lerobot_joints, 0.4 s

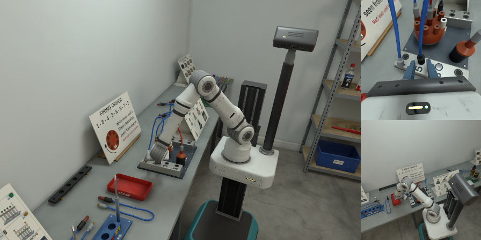R joints 39 37 116 128 -60 -28, 283 -382 890, -63 -37 -68, -50 86 0, 29. Torso joints 490. Base. Camera 1301 167 1716, -82 -35 -45, -41 91 6
{"j1.pos": 39.4, "j2.pos": 37.2, "j3.pos": 116.3, "j4.pos": 127.5, "j5.pos": -60.4, "j6.pos": -28.4, "grip.pos": 27, "t1.pos": 489.9, "forward.pos": 0.0, "left.pos": 0.0, "turn_left.pos": 0.0}

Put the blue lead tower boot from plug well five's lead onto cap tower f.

{"j1.pos": 34.1, "j2.pos": 28.6, "j3.pos": 118.3, "j4.pos": 115.4, "j5.pos": -60.7, "j6.pos": -29.6, "grip.pos": 27, "t1.pos": 489.9, "forward.pos": 0.0, "left.pos": 0.0, "turn_left.pos": 0.0}
